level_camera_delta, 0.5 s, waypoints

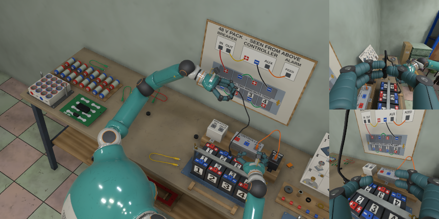R 455 1286 956, 12 28 95, 99 -2 -12, 42, tips 0 -30 129, 12 29 130, -12 29 131. L 351 1062 1090, 86 23 -45, -46 0 -89, 3, tips 0 12 129, 12 -6 130, -12 -9 132. Base. Camera 1603, 4 73 68, 100 -5 0

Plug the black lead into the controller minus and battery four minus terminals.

R442490518505500503500t500500500i500500500m500500500 L500499500500500500497t500477482i500519486m500522484 B500501500
